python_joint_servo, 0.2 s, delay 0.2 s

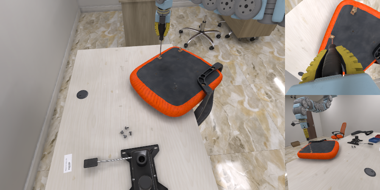R joints 10 24 -12 6 -8 -32 -133, 792 94 253, 0 0 -100, -57 -83 0, 18. Torso joints 421. Base. Camera -20 592 854, 57 -25 -78, -43 -90 -2
arm.servo_j([0.175, 0.411, -0.214, 0.099, -0.139, -0.554, -2.322])
arm.gripper.move(0.018)
torso.move(0.421)
base.move(0.000, 0.000, 0.000)

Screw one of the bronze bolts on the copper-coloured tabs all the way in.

arm.servo_j([0.174, 0.411, -0.213, 0.098, -0.138, -0.550, -2.322])
arm.gripper.move(0.004)
